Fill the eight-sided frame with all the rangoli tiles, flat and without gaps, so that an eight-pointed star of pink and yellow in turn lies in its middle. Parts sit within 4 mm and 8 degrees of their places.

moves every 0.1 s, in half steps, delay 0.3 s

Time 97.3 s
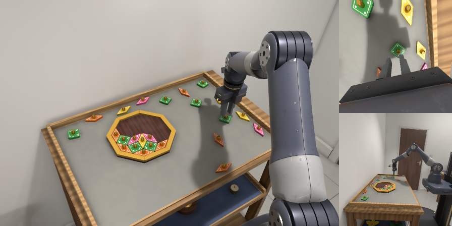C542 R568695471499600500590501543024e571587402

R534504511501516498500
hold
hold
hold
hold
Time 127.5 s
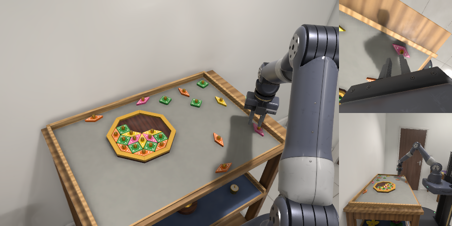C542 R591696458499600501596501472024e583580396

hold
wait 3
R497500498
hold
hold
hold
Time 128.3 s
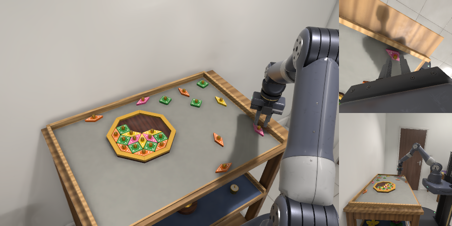C542 R594697458499600500596501471024e584581396

R500516500
R500530500
R501526498
R501510498
R500504497
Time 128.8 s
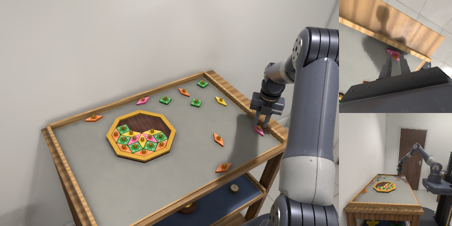C542 R593698458499600500596501471024e584582397

hold
hold
R501498498500500500484
hold
hold
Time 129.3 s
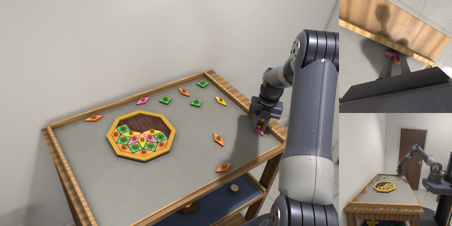C542 R593702458499600500596501471024e584584399

hold
R498494499
R498470499
R494448498500498500500
R470454497500494500500
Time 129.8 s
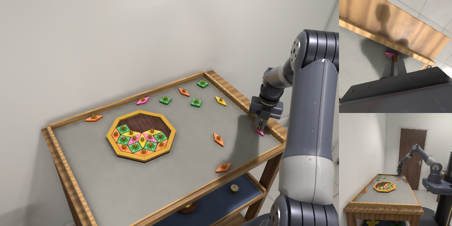C542 R593702458499600500596501471012e584584399

R438474495500490500500
R411486497500488500500
R400490496500486500500
R392492492500484500500
R394492493499486502500
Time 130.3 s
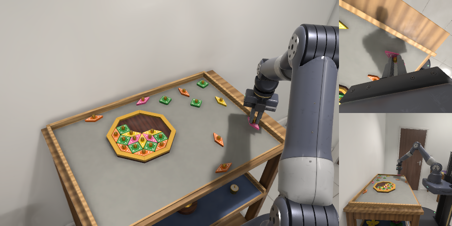C542 R584693458500600500597500476012e580578395

R392494495499486502500
R394494493500486500500
R394496493502486501500
R394496493500486503500
R394496493499486502500
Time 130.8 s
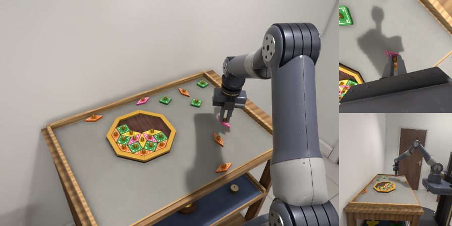C542 R555691456500600499599500489012e566577393

R394496493500486500500
R392500495502486501500
R392500495502484501500
R395500495500486500500
R395500495499486502500
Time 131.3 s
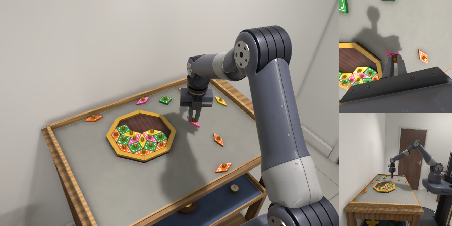C542 R523691455500600500600500504012e548581392

R394502493499486502500
R397502493502486501500
R394504493502486501500
R400506496500486500500
R417508496500486500500
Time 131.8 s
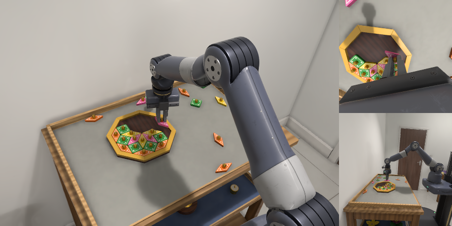C542 R497691454500600499599500516012e536587393

R437508497500488503500
R467502497500494503500
hold
R501498498
hold
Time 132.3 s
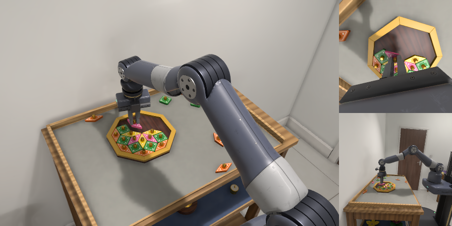C542 R474693453500600499596500528012e523600393

hold
hold
R504498501
hold
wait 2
R504512498
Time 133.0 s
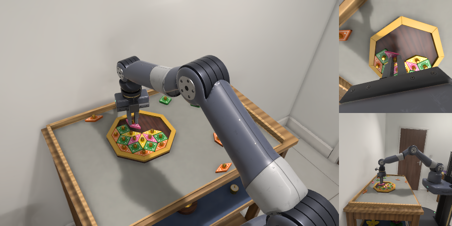C542 R474693453499600499596501528012e523600393

R504524498500498500500
R503524500
R502516501
R501512498
R502512497500502500500
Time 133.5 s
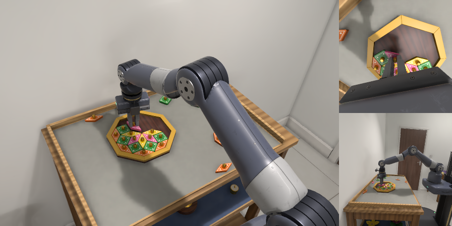C542 R475697453500600499596501529012e522601393

hold
R501502498
hold
hold
R501498498500500500510
